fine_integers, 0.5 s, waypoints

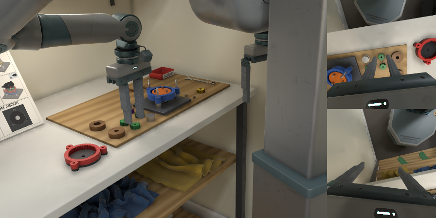R 415 -316 32, 0 0 -100, 0 100 0, 128. L 462 118 45, 0 0 -100, -38 93 0, 37. Base. Camera -481 466 486, 83 -39 -39, -45 -89 -7
41469,-31637,3159,-11,-31389,-17,12800,46218,11829,4527,-6003,30825,-1,3714,0,0,0

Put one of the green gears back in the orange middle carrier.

41458,-31651,3156,-10,-31399,-10,12800,46288,11728,2603,-6004,30823,0,3714,1,-7,2
